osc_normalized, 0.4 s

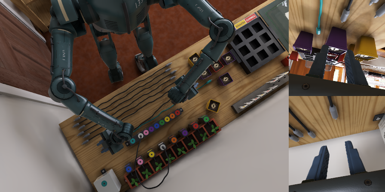R 603 -304 86, 16 -71 -69, 98 22 0, 30. L 449 242 93, -23 69 -69, -95 -31 0, 30. Base. Camera 563 -92 1040, -13 7 -99, 34 94 2

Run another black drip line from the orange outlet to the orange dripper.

[0.021, -0.008, -0.189, -0.079, -0.029, 0.057, 0.46, -0.022, 0.038, -0.213, 0.064, 0.018, -0.037, 0.46, 0.000, 0.000, 0.000]
